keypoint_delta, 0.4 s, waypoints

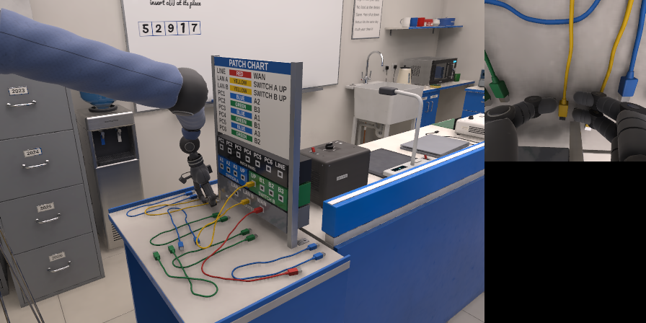R -148 657 1323, 23 97 5, -43 6 90, 24, tips 0 -24 159, 15 22 159, -15 22 160. Base. Camera 1464, -1 34 94, 100 2 0

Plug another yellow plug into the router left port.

R503500501502500496500500505t500500499i500501502m500499500 B500500500
